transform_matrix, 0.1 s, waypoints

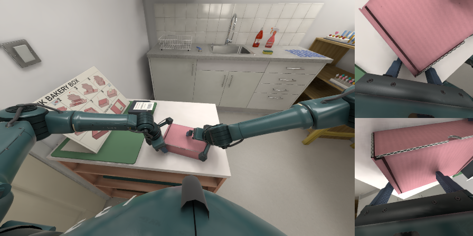R 478 -65 68, 57 20 -80, -1 97 23, 110. L 439 112 26, 20 -20 -96, -88 -48 -8, 56. Base. Head 6 43. Camera 111 8 534, 72 7 -69, 10 -100 0
right matrix: -0.824 -0.014 0.566 0.478 0.120 0.973 0.198 -0.065 -0.553 0.231 -0.800 0.068; gripper: 0.110
left matrix: 0.439 -0.876 0.199 0.439 -0.857 -0.475 -0.201 0.112 0.271 -0.082 -0.959 0.026; gripper: 0.056
base: 0.000 0.000 0.000
head: 0.100 0.758

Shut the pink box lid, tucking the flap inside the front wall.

right matrix: -0.831 -0.018 0.556 0.477 0.109 0.975 0.195 -0.065 -0.546 0.222 -0.808 0.069
left matrix: 0.440 -0.875 0.200 0.440 -0.856 -0.476 -0.199 0.111 0.270 -0.083 -0.959 0.027; gripper: 0.055
base: 0.000 0.001 0.000
head: 0.088 0.750
